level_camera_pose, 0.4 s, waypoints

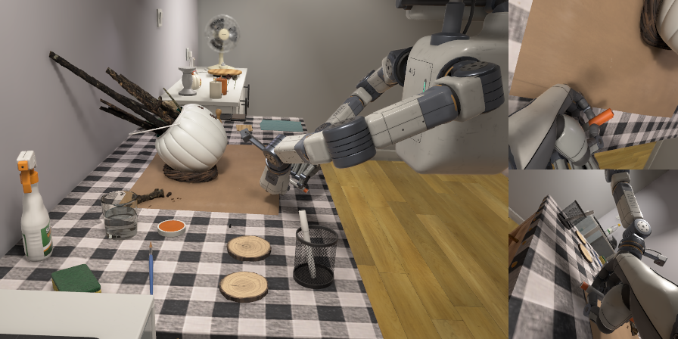R 136 466 1158, -44 82 -37, -21 -49 -84, 0, tips 18 37 106, 19 56 108, 6 45 63, -10 42 56, -22 42 51. L 88 437 1205, 38 17 91, 42 -91 0, 0, tips 18 -35 106, 19 -57 107, 7 -44 69, -10 -40 61, -21 -40 55. Camera 507, 1 33 94, 100 -3 0
R534617539456582463479451416000t500500500i500500500m500500500r500500500l500500500 L522609551538517591542409500000t500500500i500500500m500500500r500500500l500500500

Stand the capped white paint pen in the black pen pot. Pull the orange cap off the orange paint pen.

R535617539456582463479451416001t503523486i507474475 L521609552538517591542409500001t504475482i506524481m500500497r500500497l500500498
